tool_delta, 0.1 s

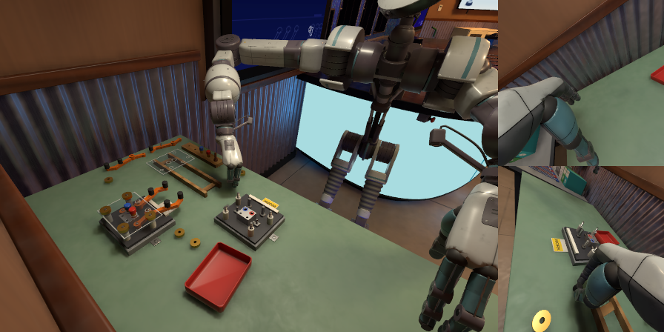R -35 565 731, 1 100 0, 18 0 -98, 2, tips 21 41 153, 24 73 155, 9 54 85. L 311 359 221, -1 100 0, 55 0 84, 119, tips 21 14 152, 30 -130 154, 6 -130 154. Base. Camera 600, 2 56 83, 100 -4 0

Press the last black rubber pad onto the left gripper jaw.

R482479480500500512498t502518494i503481493m500500497 L500500500
